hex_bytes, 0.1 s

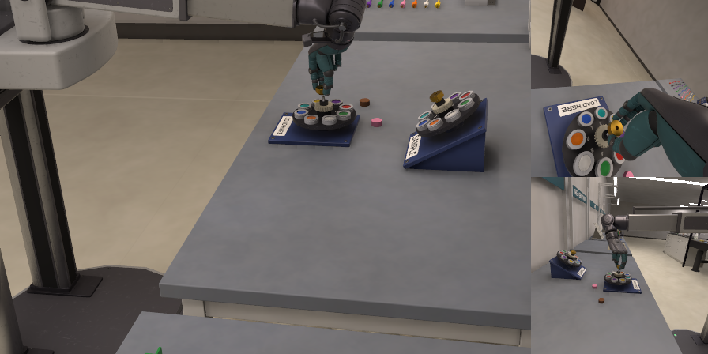R 81 723 1860, 0 100 0, -34 0 94, 23, tips 15 28 122, 24 67 123, 6 65 123, -8 29 69, -17 31 61. Base. Camera 831, -3 45 89, 100 7 0

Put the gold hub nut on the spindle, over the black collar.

7FA7F380E800800800EA0800800800800800800800800800800800800800800800800800800
